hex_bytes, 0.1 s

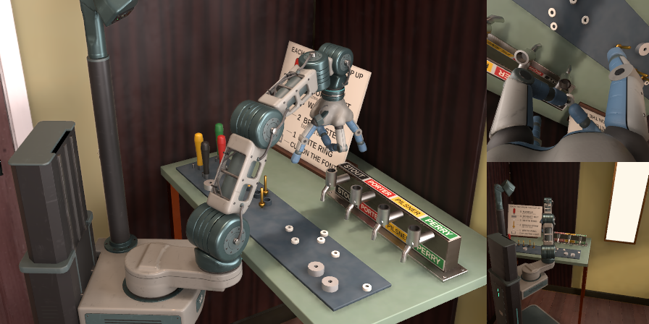R 212 832 1634, -1 100 0, -33 0 95, 11, tips 0 -15 127, 98 0 156, 0 15 126, -98 0 156. Base. Camera 1011, -1 46 89, 100 2 0

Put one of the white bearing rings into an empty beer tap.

7F97F783A800800800FFF800800800800800800800800800800800800800800800
